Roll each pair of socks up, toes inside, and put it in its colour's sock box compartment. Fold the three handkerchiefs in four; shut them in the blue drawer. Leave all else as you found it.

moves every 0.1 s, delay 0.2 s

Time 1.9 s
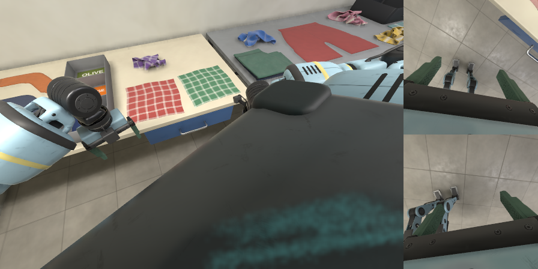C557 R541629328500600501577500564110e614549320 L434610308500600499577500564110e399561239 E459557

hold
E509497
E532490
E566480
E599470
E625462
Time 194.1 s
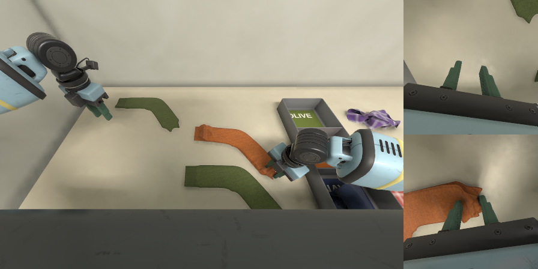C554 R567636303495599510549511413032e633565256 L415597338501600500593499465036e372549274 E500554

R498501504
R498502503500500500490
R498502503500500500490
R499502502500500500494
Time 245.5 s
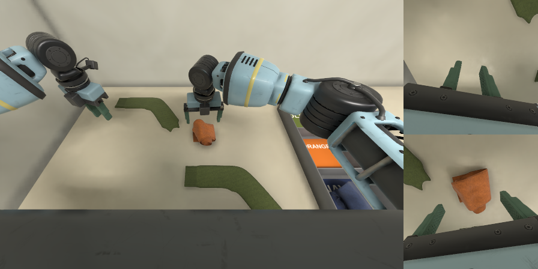C554 R503612347500600507600500506110e567553301 L415597338501600500593499465036e372548274 E500554

R504524501
R503526500499500500500
R501526499499500500500
R500525499
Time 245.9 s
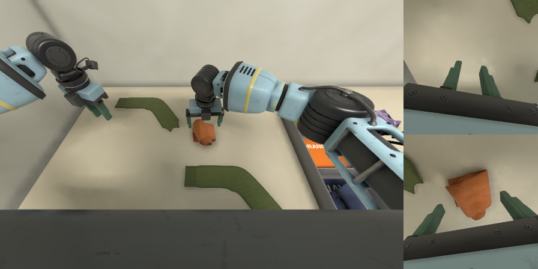C554 R504622348500600506600500506110e567558300 L415597338501600500593499465036e372548274 E500554

R500525500
R500520500e495507498
R500515500e496504499
R500507500
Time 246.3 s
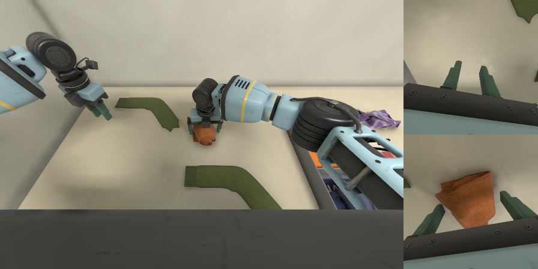C554 R504632348500600505600500506110e565564299 L415597338501600500594499465036e372549274 E500554

hold
R500499501
hold
hold
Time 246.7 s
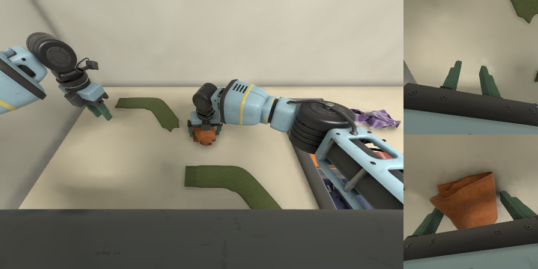C554 R504634348500600505600500506110e564564299 L415597338501600500593499465036e372549274 E500554

R500502500
R500504500
R500505500
R500504500
R500504500
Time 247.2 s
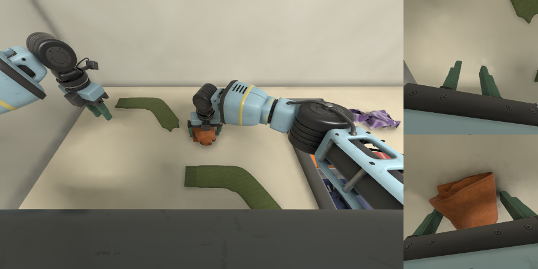C554 R504635348500600505600500506110e564565299 L415597338501600500593499465036e372549274 E500554

R500500500
hold
hold
hold
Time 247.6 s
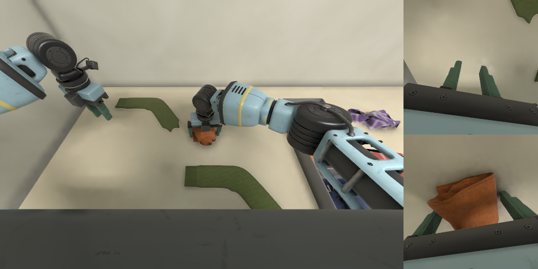C554 R504636348500600505600499505110e564565299 L415597338501600500593499465036e372549274 E500554

hold
hold
R500500500500500500494
hold
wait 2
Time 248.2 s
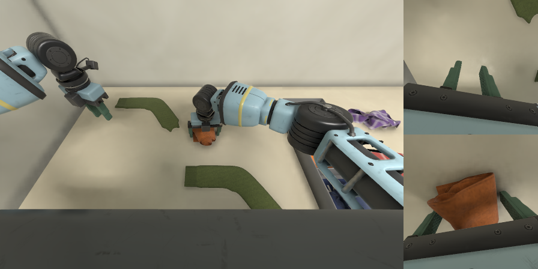C554 R504636348500600505600500506104e564565299 L415597338501600500593499465036e372549274 E500554

R499500500500500500488
hold
hold
hold
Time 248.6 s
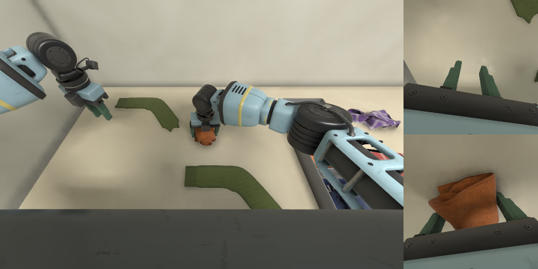C554 R504636348500600505600500506092e564565299 L415597338501600500593499465036e372549274 E500554

R500500500500500500490
R500500500500500500490
R499500500500500500497
hold
hold
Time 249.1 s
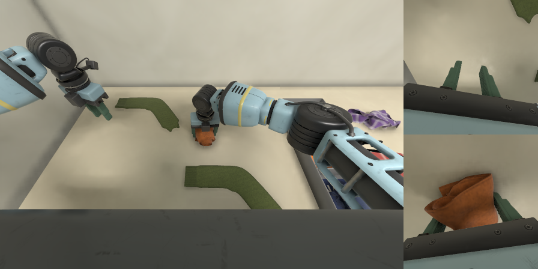C554 R504636348500600505600500505079e564565299 L415597338501600500593499465036e372549274 E500554

hold
R500500500500500500490
hold
hold
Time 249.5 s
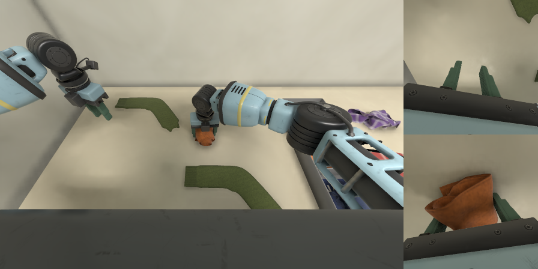C554 R504636348500600505600500505072e564565299 L415597338501600500593499465036e372549274 E500554

R500500500500500500497
hold
hold
R499500500500500500490
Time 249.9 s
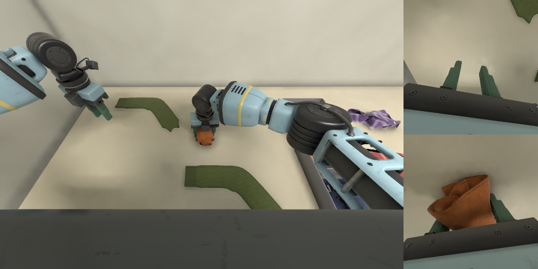C554 R504636348500600505600500505066e564565299 L415597338501600500593499465036e372549274 E500554

hold
hold
hold
R500500500500500500490
R500500500500500500490
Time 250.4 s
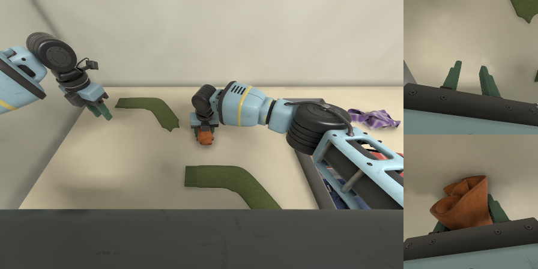C554 R504636348500600505600500505056e563565299 L415597338501600500593499465036e372549274 E500554

R499500500500500500497
hold
R500501500500500500490
R500501500
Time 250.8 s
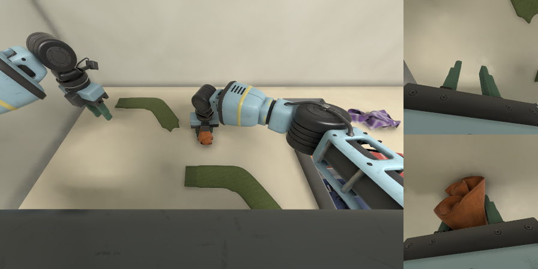C554 R503635348500600505600500505044e563565299 L415597338501600500593499465036e372549274 E500554

R500501500500500500497
hold
R500500500500500500493
hold
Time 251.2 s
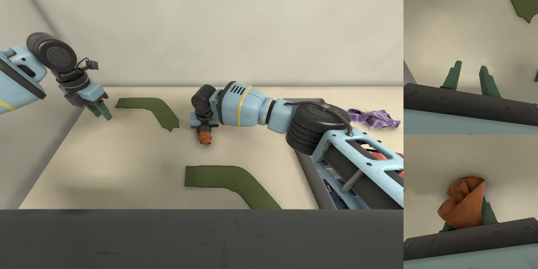C554 R503636348500600505600500505033e563565299 L415597338501600500593499465036e372549274 E500554

hold
hold
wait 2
R501490499
R503479498
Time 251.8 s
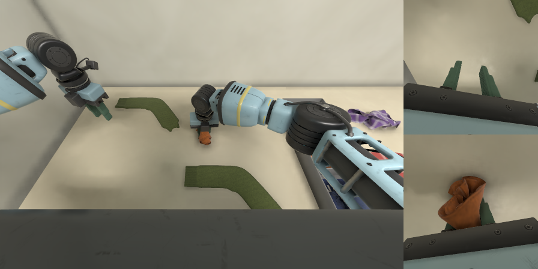C554 R503635348500600505600499505027e563565299 L415597338501600500593499465036e372549274 E500554

R506469497500500501500
R511466496
R512473496
R507488497
